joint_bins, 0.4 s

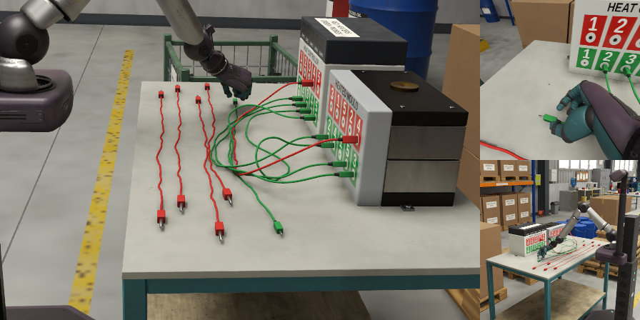R joints -20 48 11 98 1 -14 38, 588 339 33, 3 57 -82, 100 -7 -1, 12, tips 15 27 124, 15 66 125, 7 43 74, -10 40 66, -21 39 60. Torso joints 680. Base. Camera 357 -1601 574, 12 93 -36, 99 -11 5

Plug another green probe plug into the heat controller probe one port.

124 136 126 124 130 124 127 33 128 128 128 128 128 128 128 128 128 128 128 128 128 128 128 128 128 128 128
